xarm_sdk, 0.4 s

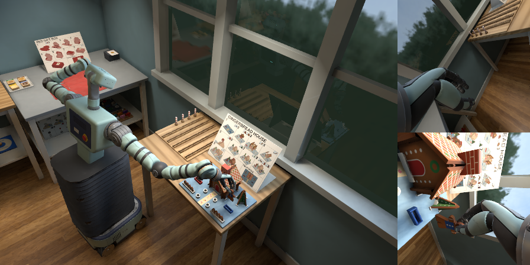R 253 -889 166, -7 -65 -75, 100 -10 -1, 2, tips 13 33 105, 18 49 106, 4 48 107. L 336 328 220, 0 0 -100, -88 48 0, 22, tips 12 -22 105, 18 -57 105, 4 -57 105. Base. Camera -579 -1328 1297, 60 49 -64, 66 -75 5
right.set_servo_cartesian([253.5, -888.7, 165.7, -179.4, 41.0, 84.8])
right.set_gripper_position(26)
right.move_thumb(13.0, 33.2, 105.2)
right.move_index(18.0, 48.6, 106.2)
right.move_middle(3.9, 48.1, 106.8)
left.set_servo_cartesian([336.3, 328.1, 220.2, 179.8, 0.1, -118.6])
left.set_gripper_position(229)
left.move_thumb(12.5, -22.3, 104.5)
left.move_index(17.6, -56.6, 105.2)
left.move_middle(3.5, -56.6, 105.2)
base.move(0.0, 0.0, 0.0)

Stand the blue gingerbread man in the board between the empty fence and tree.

right.set_servo_cartesian([250.6, -893.0, 112.0, -179.3, 41.1, 84.8])
right.set_gripper_position(0)
right.move_thumb(12.3, 43.5, 102.0)
right.move_index(17.6, 42.9, 104.5)
right.move_middle(4.1, 42.5, 104.5)
left.set_servo_cartesian([336.2, 328.3, 220.2, 179.8, 0.0, -118.6])
left.set_gripper_position(228)
left.move_thumb(12.7, -22.4, 104.2)
left.move_index(17.6, -57.3, 105.4)
left.move_middle(3.5, -56.9, 104.8)
base.move(0.0, 0.1, 0.0)
